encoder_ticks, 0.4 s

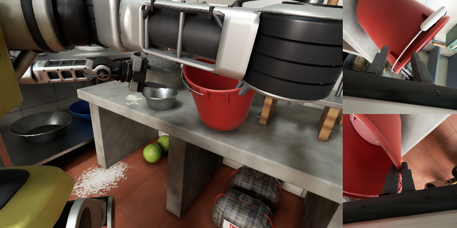R joints 98 142 -91 112 105 -70 -135, 178 -573 223, 53 5 -85, -83 -19 -53, 8. L joints 57 -14 -87 77 -140 15 -74, 331 -360 217, 9 -98 -19, 0 -19 98, 44. Torso joints 271. Camera -351 -269 395, 90 -16 -42, -16 -99 3
3161,3660,1009,3317,3241,1253,514,8,2701,1888,1061,2921,450,2215,1207,44,271

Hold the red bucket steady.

3099,3629,1056,3418,3158,1268,668,0,2702,1888,1061,2920,451,2215,1207,44,271
